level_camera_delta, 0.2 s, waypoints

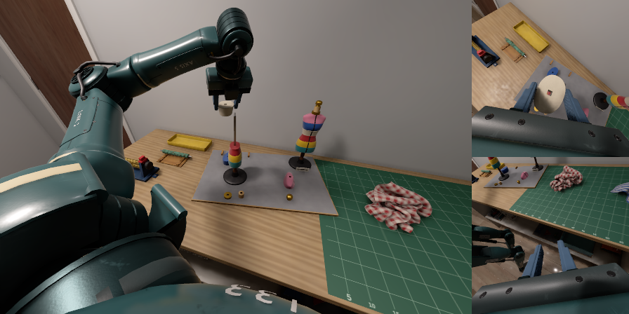R 621 321 -202, -24 64 73, 95 0 31, 29. L -31 167 491, -14 82 56, 97 0 24, 52. Base. Head 42 37. Camera 526, 0 60 80, 100 0 0

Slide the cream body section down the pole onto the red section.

R500500500500499500500 L515505520500500500495 B500500500
